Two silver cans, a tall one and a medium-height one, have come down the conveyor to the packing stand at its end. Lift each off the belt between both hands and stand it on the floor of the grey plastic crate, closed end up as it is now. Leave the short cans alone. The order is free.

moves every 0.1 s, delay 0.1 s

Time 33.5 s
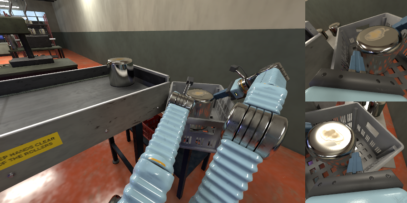C529 R582569392453566559560475576000e555541299 L538567383527538588583538459000e489565261 E460529

R498495460496503504500 L474471481499508506500
R491494454494504505500 L465472476496506507500
R479496454491505507500e472487477 L459475473494504506500
R471498458489507508500 L458478473494502505500
R462502467487508509500 L456480474495500504500
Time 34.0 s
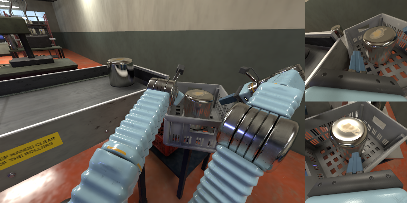C529 R580567374452567557566485574000e546536289 L525555375532543584575544450000e477552254 E460529

R457504475487509509500 L455480474495497503500
R460507486487509509500 L455480475495496502500
R466510495488509508500 L455481476496495501500
R476513502490506506500 L456482478497494501500
R484514505493504504500 L456482480497493500500
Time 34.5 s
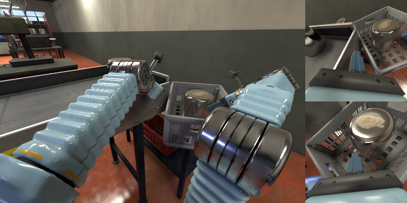C529 R560571364450571549578512562000e532532279 L501545362526551582575543449000e464540240 E460529

R493510509496502503500 L458483482497494500500
R499504512 L458485485497494500500
R501500516 L460486486498494500500
R502499519 L461487488499494499500
R503498523 L462488489499494499500
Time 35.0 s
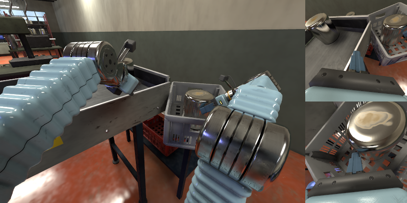C529 R558575369449572547579518559000e535533281 L483539355519555582580540455000e458537234 E460529

R503499526 L464490491499495499500
R503499527 L466491491499495500500
R502498527 L467492491499495500500
R502498525 L470493492500496499500
R502498523 L472494493500496499500
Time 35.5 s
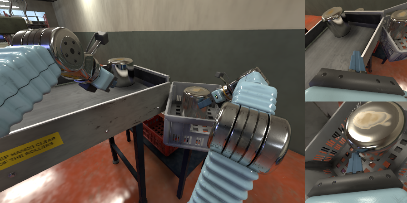C529 R559575383449572546579518559000e544536290 L464534350511556582584539462000e450535229 E460529

R502499516 L474494493
R501498510 L476494493500497500500
R499495501 L477494494501497500500
R497489493501500499500 L480495495501497500500
R494477487503499499500 L482495495501498500500
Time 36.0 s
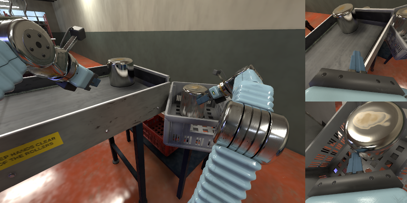C529 R559574388449572547579517559000e546537292 L452532348508555583586538467000e446534226 E460529

R490465488506497498500 L484495495
R486455496508496498500 L486496495501499500500
R483450503509495498500 L489497496501499500500
R482450509511496499500e497500503 L491497497501498500500
R482455510512497500500 L492497498
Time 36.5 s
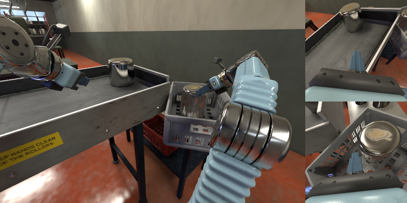C529 R555558386449569551576509564000e543535289 L445531346506554584587538469000e444534225 E460529

R486465509510498501500 L494497498
R491477505508498502500 L496498497
R496488502 L498498498
hold
hold
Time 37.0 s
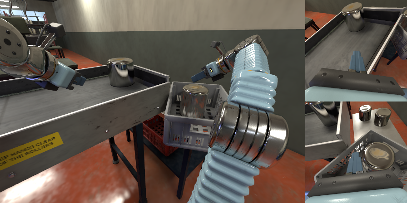C529 R549544390446561558574500568000e543535290 L443531346505554584587539470000e443534224 E460529

hold
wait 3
L499499498
R499498498
hold
L500498498
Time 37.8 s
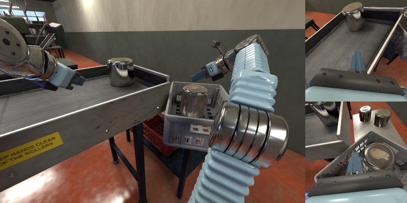C529 R548544390446560559574501568000e542535290 L443531346505554584587539470000e443534224 E460529

R500498499
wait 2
R500497500501500500500
R501497502502501500500
R502496505502501500500
R502495508503501501500e508503503
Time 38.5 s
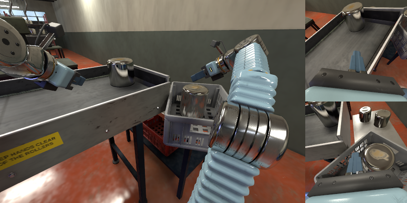C529 R549544390446559560574500567000e543535290 L443531346505554584587539470000e443534224 E460529

R502494511504500501500e512504504
R501494514505500501500e512504505
R501494518505501501500e511504508
R499495521505501501500e510505511
R496495524505501501500e509506513
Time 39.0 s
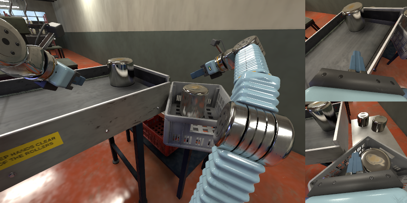C529 R549542398446555564575496566000e548537294 L443531346505554584587539470000e443534224 E460529

R492495527506501501500e508507515
R488496530506501500500
R482495532506501500500
R477495533507501499500
R471493532507500499500e495505520
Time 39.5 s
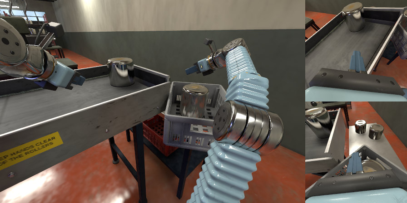C529 R545541411446549568575492565000e550540300 L443531346505554584587539470000e443534224 E460529

R466492530507499498500e490505520
R458489529508499498500e485504521
R454487527509499497500e482504518
R453484521509499497500e481503515
R452482516509499496500e480502512
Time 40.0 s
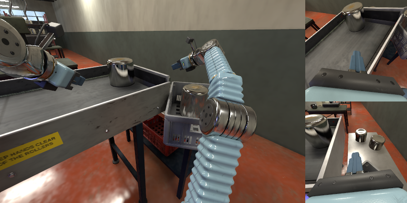C529 R528538426447543573574482565000e546543310 L443531346505554584587539470000e443534224 E460529

R451480512509498497500e479501510
R454479508509498497500e480500507
R457479504508498498500e481499505
R461480501508499498500e482499502
R467481498507499498500
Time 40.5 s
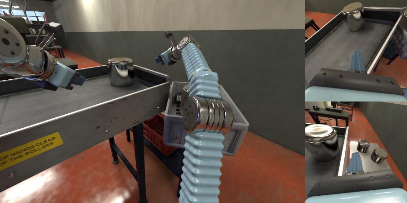C529 R505529432447535577571469564000e536543314 L443531346505554584587539470000e443534224 E460529

R472484497506499498500
R480487497505499499500
R487491497
hold
R498496498
